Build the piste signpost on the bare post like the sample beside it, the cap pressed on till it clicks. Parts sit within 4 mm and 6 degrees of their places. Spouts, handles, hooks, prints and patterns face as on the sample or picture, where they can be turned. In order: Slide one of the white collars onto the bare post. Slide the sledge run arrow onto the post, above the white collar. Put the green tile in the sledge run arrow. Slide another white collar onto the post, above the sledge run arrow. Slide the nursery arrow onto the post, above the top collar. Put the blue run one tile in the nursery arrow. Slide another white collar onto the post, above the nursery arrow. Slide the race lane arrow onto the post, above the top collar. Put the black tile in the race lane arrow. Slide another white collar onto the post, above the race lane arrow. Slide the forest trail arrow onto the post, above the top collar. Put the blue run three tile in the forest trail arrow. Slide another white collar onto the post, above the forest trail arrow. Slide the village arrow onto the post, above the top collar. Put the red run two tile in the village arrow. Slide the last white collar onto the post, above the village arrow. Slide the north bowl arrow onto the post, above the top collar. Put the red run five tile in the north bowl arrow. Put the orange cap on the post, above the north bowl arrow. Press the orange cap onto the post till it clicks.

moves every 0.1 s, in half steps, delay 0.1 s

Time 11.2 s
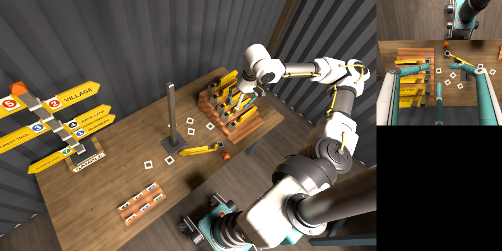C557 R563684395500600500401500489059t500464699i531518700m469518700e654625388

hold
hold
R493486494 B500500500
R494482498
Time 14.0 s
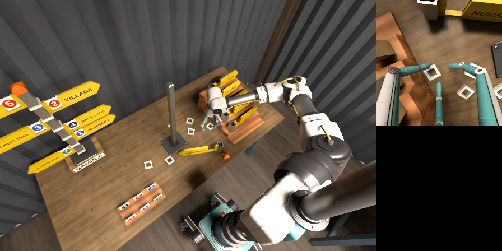C557 R537764418500600500403500525059t500464699i531518700m469518700e620656398

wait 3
R502508501
R504520501499502502500
R504534501
R502542501t500502500i497498500m503498500
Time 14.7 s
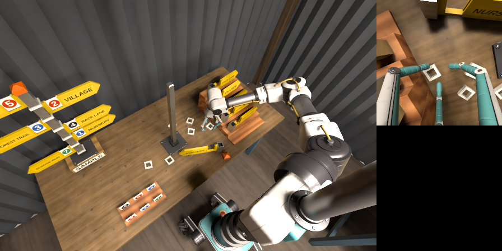C557 R538767419500600500403500525059t500464699i531518700m469518700e619657398

R501538498t500508500i493496500m507496500
R499532498t500501500i498499499m502499499e488512499
R499518498t500505499i493496498m507496498
Rt500508498i490494497m510493497
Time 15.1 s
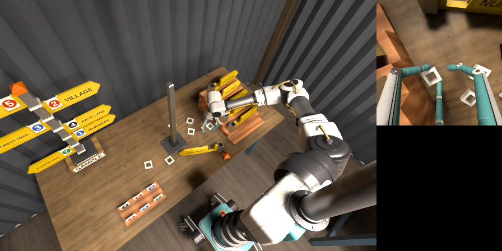C557 R538772419500600500403500526050t500467699i526515699m473516699e618659398

Rm511494498
Rm508494499
Rt500508499i497498500m508493499
R499502498500500500500
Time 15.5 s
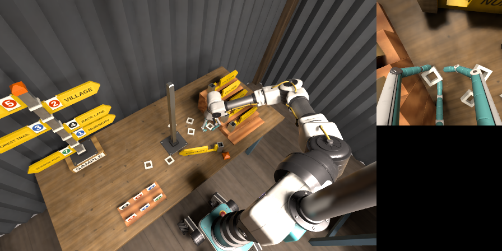C557 R538773419500600500403500526038t500469699i515509697m477515698e618659398

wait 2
R499488496
R499468498
R489436495t500508499m507491498
R479402494
